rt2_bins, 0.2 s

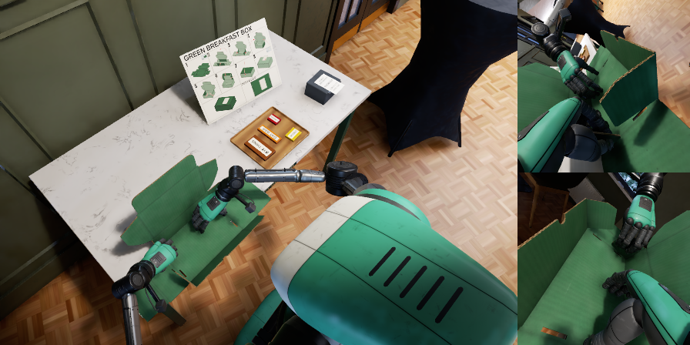R 487 -75 796, 9 0 -100, 20 98 2, 85, tips 15 -3 125, 21 97 125, 4 97 125, -13 98 122, -28 98 105. L 506 119 813, 33 -11 -94, 7 99 -9, 0, tips 14 -37 125, 21 -49 122, 7 -50 120, -13 -69 122, -28 -71 109. Base. Camera 97 207 1864, 31 -43 -85, -78 -62 3

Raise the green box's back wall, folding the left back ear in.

0 128 128 128 128 128 128 38 128 128 128 128 128 128 128 128 128 128 128 128 128 128 128 128 128 128 128 128 128 255 128 128 128 128 128 128 128 128 128 128 128 128 128 128 128 128 128 128
